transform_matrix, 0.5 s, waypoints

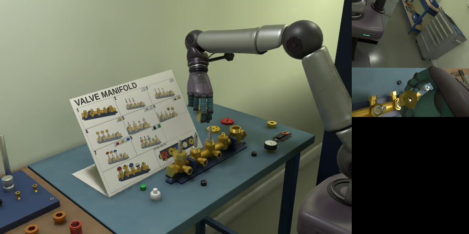R 498 124 176, 3 0 -100, -76 65 -2, 28, tips 15 25 124, 24 68 125, 5 68 125, -10 43 56, -22 41 51. Base. Camera -217 966 632, 65 -65 -38, -71 -70 -1
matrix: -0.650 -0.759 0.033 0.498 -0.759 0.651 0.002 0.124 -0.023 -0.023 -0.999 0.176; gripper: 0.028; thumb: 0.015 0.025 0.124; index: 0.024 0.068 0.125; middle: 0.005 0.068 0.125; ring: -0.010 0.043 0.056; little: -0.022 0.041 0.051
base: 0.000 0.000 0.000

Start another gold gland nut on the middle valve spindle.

matrix: -0.486 -0.874 -0.001 0.501 -0.874 0.486 -0.002 0.163 0.003 0.000 -1.000 0.154; gripper: 0.013; thumb: 0.018 0.055 0.113; index: 0.022 0.054 0.121; middle: 0.005 0.053 0.119; little: -0.021 0.041 0.052
